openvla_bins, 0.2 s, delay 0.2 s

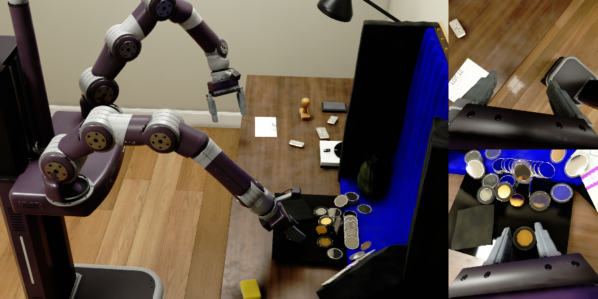R 200 228 1801, 61 52 60, 28 56 -78, 43. L 17 -117 2173, 19 96 20, -91 25 -33, 94. Camera 1285, -1 -81 -58

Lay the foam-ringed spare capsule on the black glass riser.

128 128 128 128 128 128 94 128 128 128 128 128 128 255
